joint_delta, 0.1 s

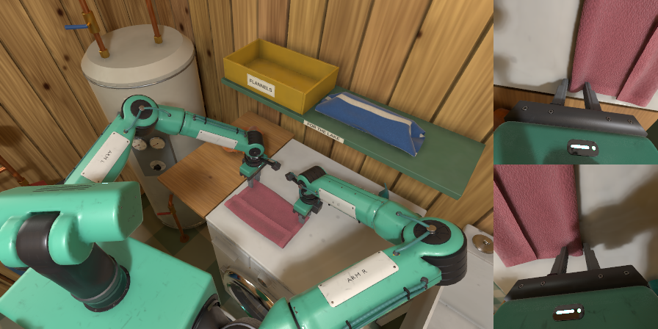R joints 109 44 -127 106 -83 65 -18, 566 -254 17, 0 -1 -100, 96 -28 1, 31. L joints 105 3 -126 76 116 -62 135, 641 -24 16, 0 0 -100, -96 28 0, 31. Torso joints 587. Base. Camera 11 -306 899, 59 29 -75, 41 -91 -3

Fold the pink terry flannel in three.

R500501500503501500502497 L503503499512494508508497 B500500500
